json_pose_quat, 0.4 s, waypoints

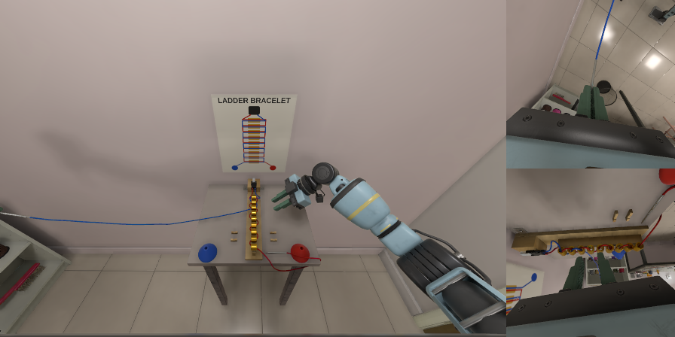R 538 -87 109, -1 70 -71, -99 -12 -11, 25. L 431 751 215, 1 2 -100, -96 -29 -1, 3. Base. Head 0 40. Camera 137 0 621, 77 0 -64, 0 -100 0
{"right": {"position": [0.538, -0.087, 0.109], "rotation": [0.287, -0.708, 0.596, 0.246], "gripper": 0.025}, "left": {"position": [0.431, 0.751, 0.215], "rotation": [0.012, -0.804, 0.594, 0.004], "gripper": 0.003}, "base": [0.000, 0.000, 0.000], "head": [0.000, 0.699]}

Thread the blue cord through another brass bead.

{"right": {"position": [0.538, -0.087, 0.110]}, "left": {"position": [0.432, 0.734, 0.212], "rotation": [0.006, -0.812, 0.584, 0.005], "gripper": 0.000}}
